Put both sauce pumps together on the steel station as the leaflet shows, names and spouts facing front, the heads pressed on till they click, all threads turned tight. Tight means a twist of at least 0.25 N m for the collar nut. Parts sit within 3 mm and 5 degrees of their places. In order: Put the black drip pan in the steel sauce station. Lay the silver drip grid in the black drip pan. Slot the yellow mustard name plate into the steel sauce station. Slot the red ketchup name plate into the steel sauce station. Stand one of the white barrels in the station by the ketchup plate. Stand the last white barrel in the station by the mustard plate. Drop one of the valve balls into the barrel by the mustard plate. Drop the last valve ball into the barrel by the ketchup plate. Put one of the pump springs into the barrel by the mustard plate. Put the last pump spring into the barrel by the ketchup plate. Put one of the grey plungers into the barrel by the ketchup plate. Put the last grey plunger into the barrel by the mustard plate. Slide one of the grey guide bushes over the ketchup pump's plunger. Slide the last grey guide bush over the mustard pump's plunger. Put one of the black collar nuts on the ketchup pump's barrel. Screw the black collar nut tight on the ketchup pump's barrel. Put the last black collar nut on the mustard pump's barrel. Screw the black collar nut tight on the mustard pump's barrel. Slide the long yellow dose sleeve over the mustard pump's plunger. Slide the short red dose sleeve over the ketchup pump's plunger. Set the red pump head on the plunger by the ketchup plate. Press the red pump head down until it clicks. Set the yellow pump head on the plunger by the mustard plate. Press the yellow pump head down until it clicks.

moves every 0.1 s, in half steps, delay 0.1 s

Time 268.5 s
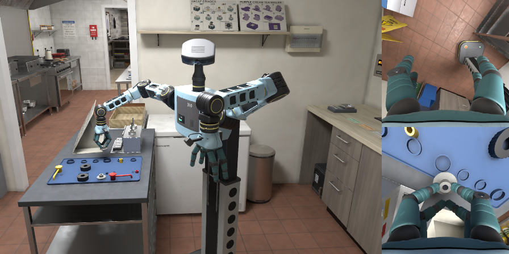C518 R365681708498600500418498443016t519484630i519516631m481506627r481494627e434595726 L515615483500600500445500583112t519566631i519434631m481434631r481566631e575556530

R553436626500508500500
R553436626500508500500
R553436626
R551436626500506500500
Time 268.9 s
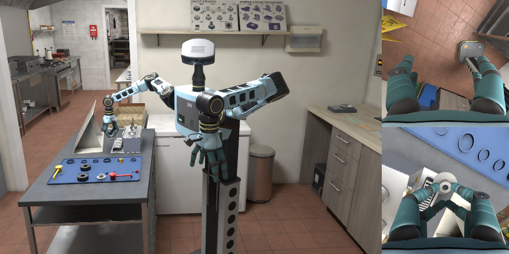C518 R373671728498600499416498446016t519484630i519516631m481506627r481494627e445586731 L515615483500600500444500583112t519566631i519434631m481434631r481566631e575556530

R551436626500506500500
R551438626502508499500
R551436626502506499500
R553438626502506499500
